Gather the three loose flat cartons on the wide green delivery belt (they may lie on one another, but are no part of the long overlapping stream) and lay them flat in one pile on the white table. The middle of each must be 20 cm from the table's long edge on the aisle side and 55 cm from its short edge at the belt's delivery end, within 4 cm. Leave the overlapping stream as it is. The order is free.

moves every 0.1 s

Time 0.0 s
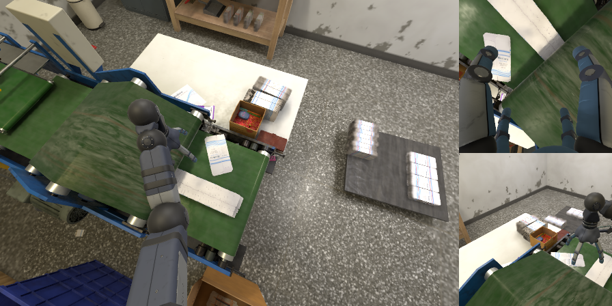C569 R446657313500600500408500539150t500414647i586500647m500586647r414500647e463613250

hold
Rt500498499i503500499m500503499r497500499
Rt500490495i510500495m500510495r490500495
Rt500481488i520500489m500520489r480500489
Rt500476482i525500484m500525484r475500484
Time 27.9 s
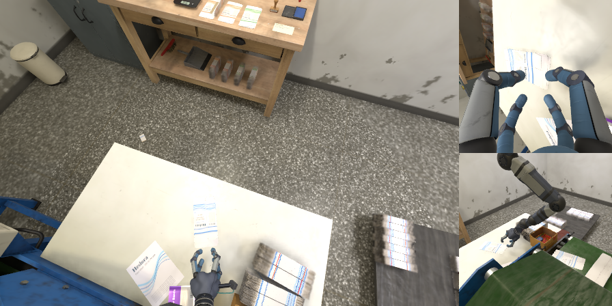C569 R477698218494577564434546440055t500464647i535500647m500535647r465500647e485610125

R501465499495500500500
R500479499
hold
hold
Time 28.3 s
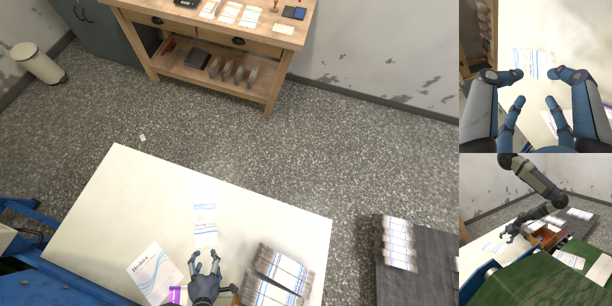C569 R477690217494579561434543438060t500462647i538500647m500538647r462500647e486606122

hold
hold
R498490522495500499500t500498500i502500500m500502500r498500500
R496479543489500499500t500495500i505500500m500505500r495500500
R494472556487500499500t500492500i508500500m500508500r491500500
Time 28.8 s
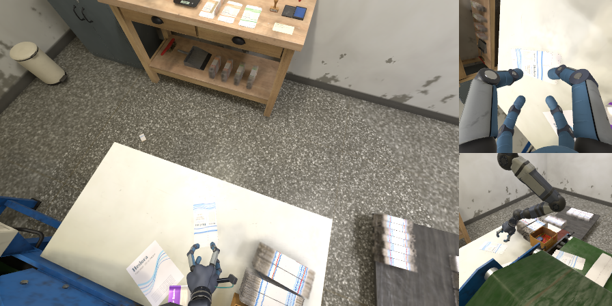C569 R476686226495583556435539435063t500460647i540500647m500540647r461500647e486613128

R495472552487500499500t500490500i511500500m500511500r489500500
R494472553487500499500t500489500i512500500m500512500r488500500
R495473553486500498500t500488500i512500500m500512500r488500500
R495473553486500498500t500488500i512500500m500512500r488500500
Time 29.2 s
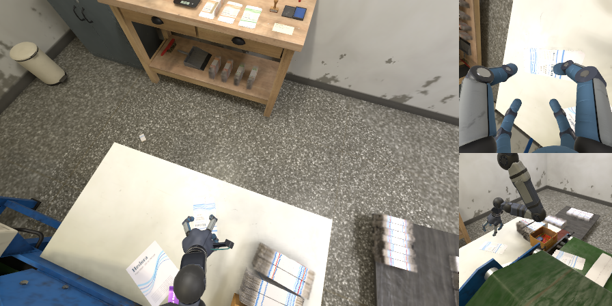C569 R474675247496592539435528429088t500448647i552500647m500552647r448500647e482634158

R496474549487500499500t500488500i512500500m500512500r488500500
R497483532491500500500t500489500i512500500m500512500r488500500
R499493512t500489500i512500500m500512500r488500500
Rt500489500i512500500m500512500r488500500
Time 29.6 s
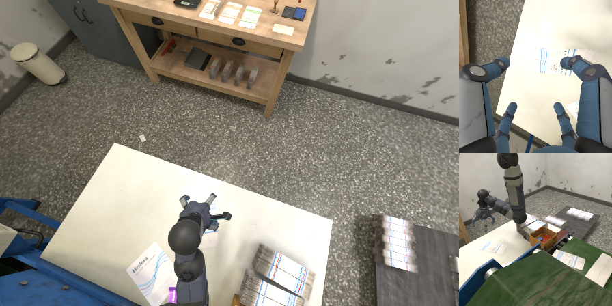C569 R473668260497596527435519426117t500433647i566500647m500566647r434500647e480640184

Rt500488499i512500499m500512499r488500499
Rt500489500i512500499m500512499r488500499
Rt500490500i512500499m500512499r488500499
Rt500491499i512500498m500512498r488500498
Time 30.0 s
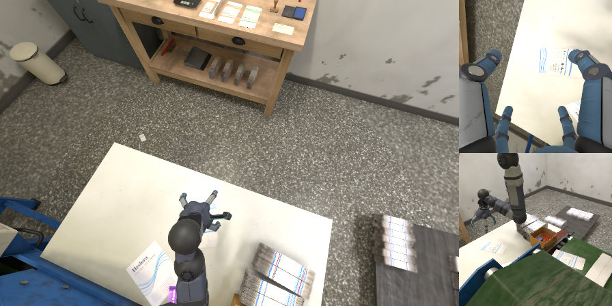C569 R473668260497596527435519426146t500419647i581500646m500581646r419500647e480640184

Rt500492498i511500497m500511497r489500497
Rt500488495i511500495m500511495r489500495 B498498501
Rt500488493i511500494m500511494r490500494 B495495503
B490491506
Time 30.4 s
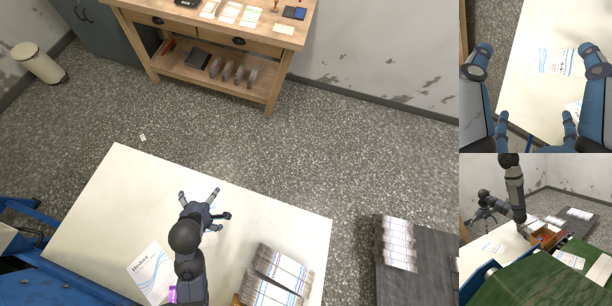C569 R473668260497596527435519426150t500406642i594500642m500594642r406500642e480640184

B485487509
B480483512
B475479514
B471475517
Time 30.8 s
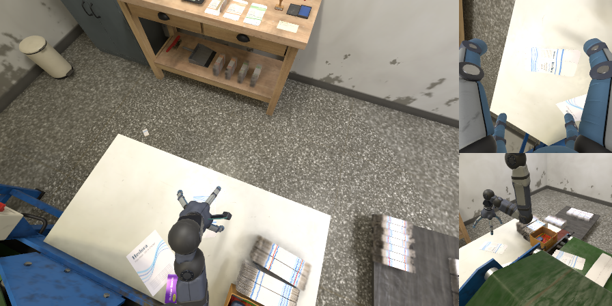C569 R473668260497596527435519426150t500402639i598500639m500598639r403500639e480640184

B467471519
R500500500 B464468521
B460465524
B457462526
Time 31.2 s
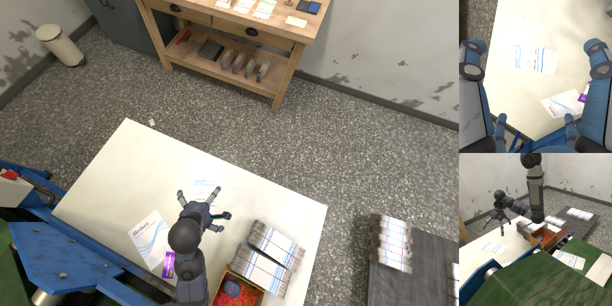C569 R473668260497596527435519426150t500402639i598500639m500598639r402500639e480640184

B454459527
B452456529
B450454530
B448453531
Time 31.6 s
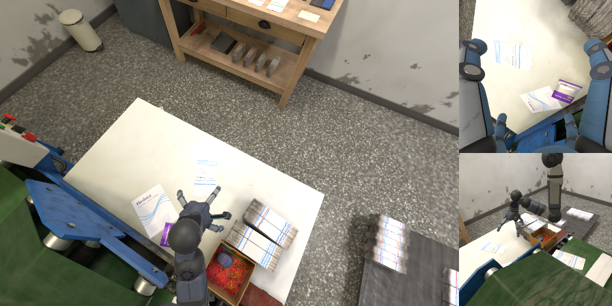C569 R473668260497596527435519426150t500402639i598500639m500598639r402500639e480640185

B446452532
B445450533
B444450534
B444450534
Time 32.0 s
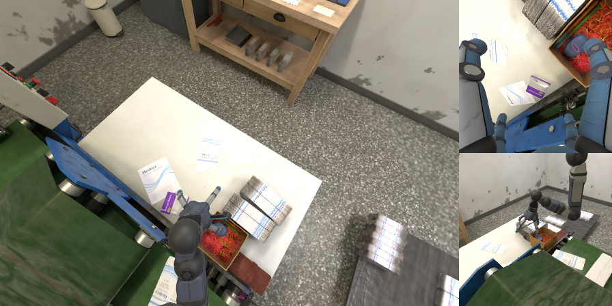C569 R473668260498596527435519426150t500402639i598500639m500598639r402500639e480640185

B445450533
B446450532
B446452532
B448453531
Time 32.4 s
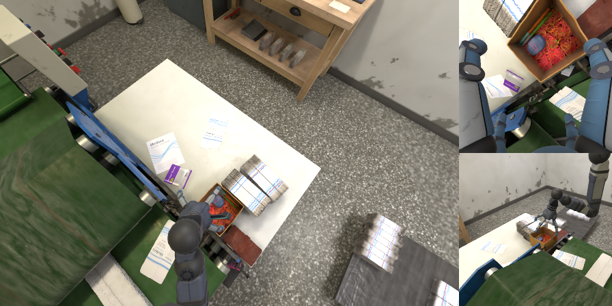C569 R473668260497596527435519426150t500402639i598500639m500598639r402500639e480640185

B450455530
B452457529
B454459527
B457462525
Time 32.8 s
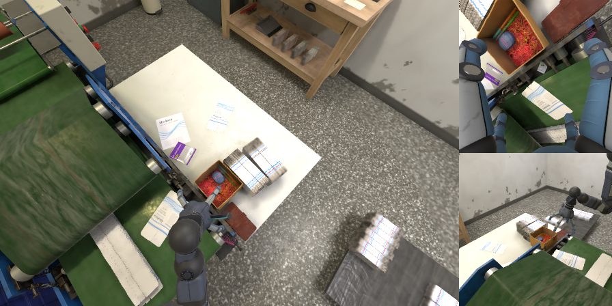C569 R473668260497596527435519426150t500402639i598500639m500598639r402500639e480640185

B461465523
B465469522
B468472519
B472475517
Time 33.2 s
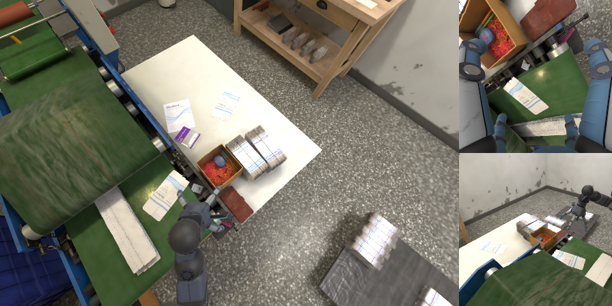C569 R473668260497596527435519426150t500402639i598500639m500598639r402500639e480640184

B476479514
B481484511
B486488508
B491492506
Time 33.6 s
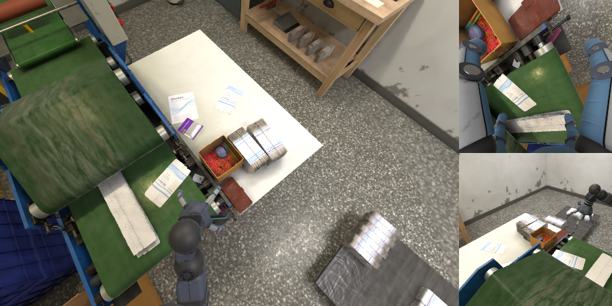C569 R473668260497596527435519426150t500402639i598500639m500598639r402500639e480640184

B495496503
hold
hold
hold
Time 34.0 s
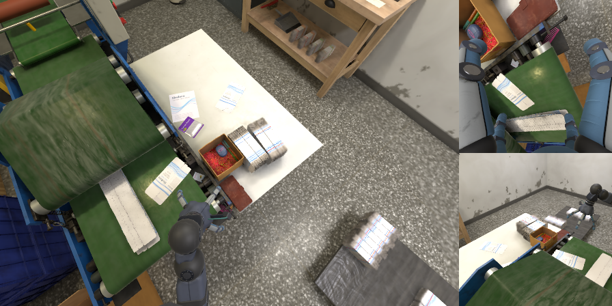C569 R473668260497596527435519426150t500402639i598500639m500598639r402500639e480640184

hold
R485505512497507503500
R469511525494514505500
R461512532492517506500
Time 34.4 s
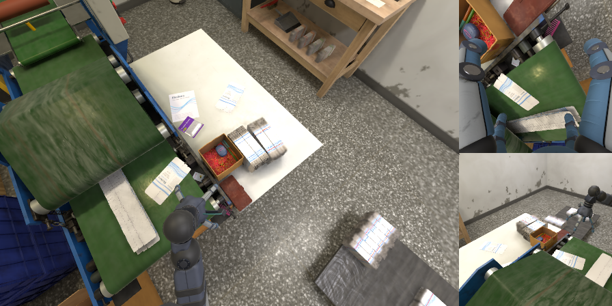C569 R467671265496597524428514432150t500402639i598500639m500598639r402500639e479640192

R462513530492517505500
R462513530492517504500
R462513530492517503500
R463514530493517502500
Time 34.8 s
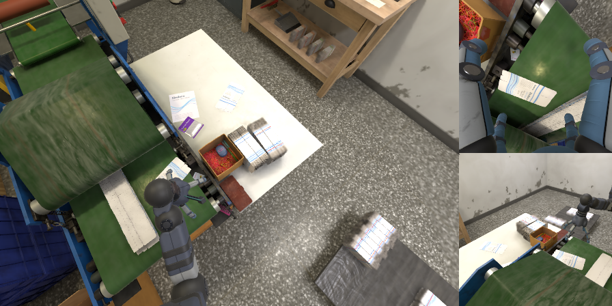C569 R451676278496599513412502452150t500402639i598500639m500598639r402500639e473638210

R464517529494517501500
R465521527494516500500
R466524526494515499500
R469528525495515499500
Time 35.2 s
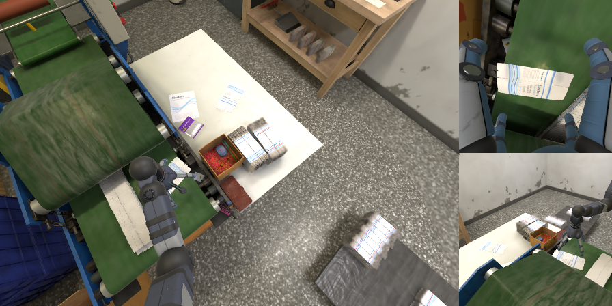C569 R436685289499600504403500474150t500402639i598500639m500598639r402500639e463631226

R472529523496513499500
R484520514498508500500
hold
hold
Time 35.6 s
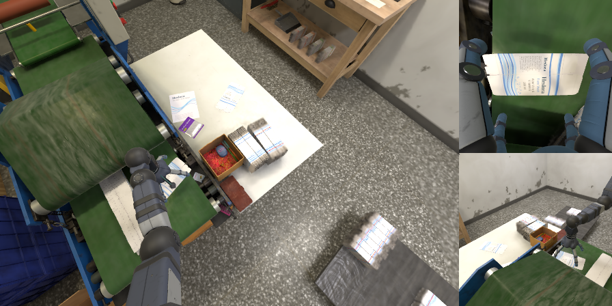C569 R428693295500600499401500487150t500402639i598500639m500598639r402500639e456624236

hold
hold
R500500500
R499508499500500500500
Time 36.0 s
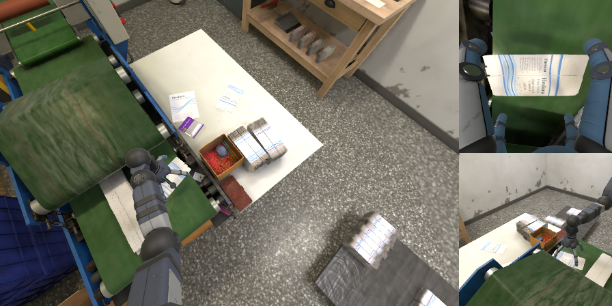C569 R428693295500600500401500487150t500402639i598500639m500598639r402500639e457624235

R496523498
R496529497
R498524498
R499515500
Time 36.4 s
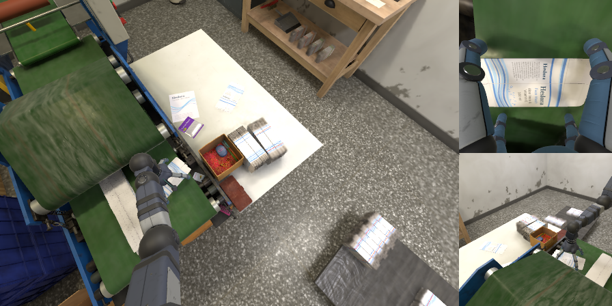C569 R427703294500600500401500487150t500402639i598500639m500598639r402500639e456623237

hold
hold
Ri498500501
Rt500501501r499500500
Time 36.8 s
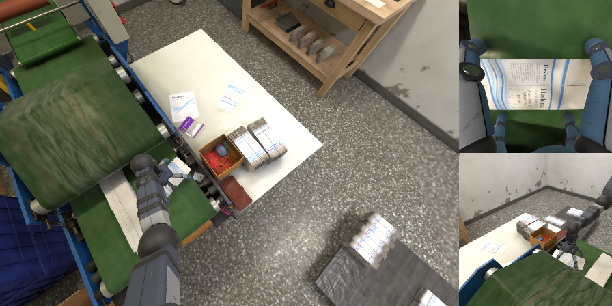C569 R427704295500600500401500487150t500401639i599500639m501599639r403500639e456622237

R502502497500503500500i498501501m499499501
R506501493500509500500
R509501489499514500500
R509502487499515500500i498501501
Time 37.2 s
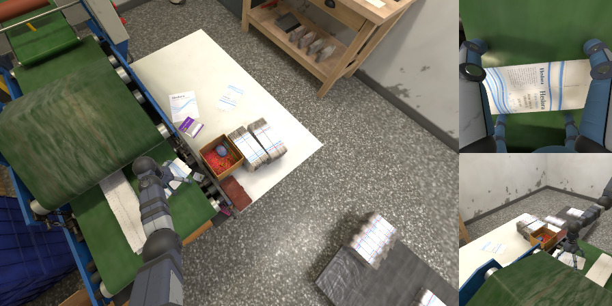C569 R429704292500600500400500500150t500402639i598500639m500599639r401500639e457625234

R511501486500513500500r501500500
R514501481500511500500m500498500
R515502480500507500500m500499500
R512502484
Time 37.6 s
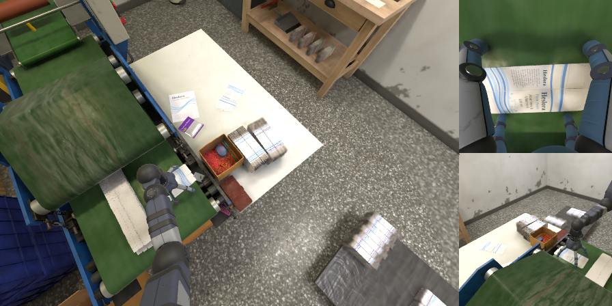C569 R434704285500600500401500513150t500402639i597501640m500597639r402500639e462631226

R510502487i501499500e511507489
R509502488e509506489
R511502488e503507485
R512502483e505509479
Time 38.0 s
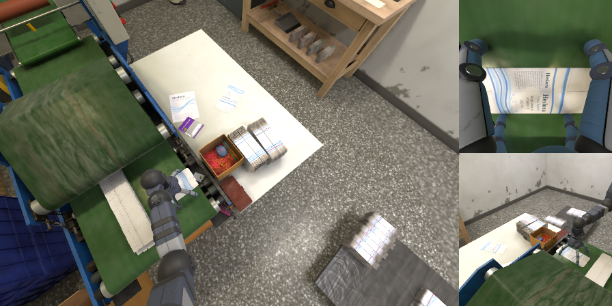C569 R437704281500600500401500513150t500402640i598501639m499598639r402500639e465633221

R517502475i500498500m501500500
R521502472
R522502472
R522502472
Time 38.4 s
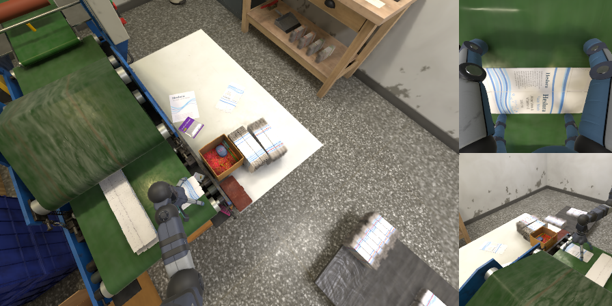C569 R445704271500600500401500513150t500402640i598500639m500598639r402500639e471638210

R521502472
R521502472
R521502472
R515501479
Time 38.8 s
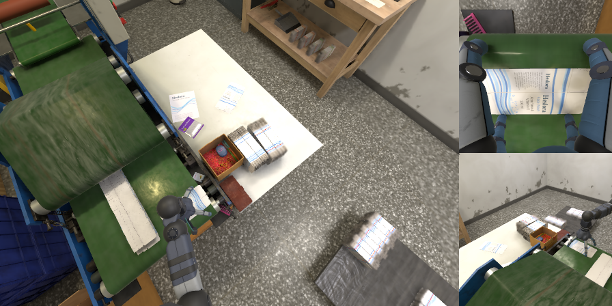C569 R454705260500600501401499513150t500402640i598499639m500599639r401501639e476640198

Ri500501500m500499501r501499501
R502501497
Rr502499501
R501500499r502499501
